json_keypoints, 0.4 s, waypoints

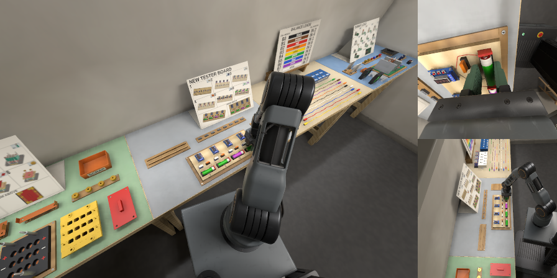R 397 -235 43, 0 -1 -100, -98 -21 0, 27. Base. Head -19 53. Camera 10 143 746, 57 -20 -80, -32 -95 0
{"arm": {"points": [396.5, -234.7, 163.3, 419.6, -230.4, 43.4, 373.9, -240.3, 43.3]}, "base": [0.0, 0.0, 0.000], "head": [-0.329, 0.921]}

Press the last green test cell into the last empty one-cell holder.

{"arm": {"points": [395.6, -234.4, 166.4, 417.3, -230.5, 46.4, 374.4, -239.7, 46.4]}, "base": [-0.2, 0.0, 0.000]}
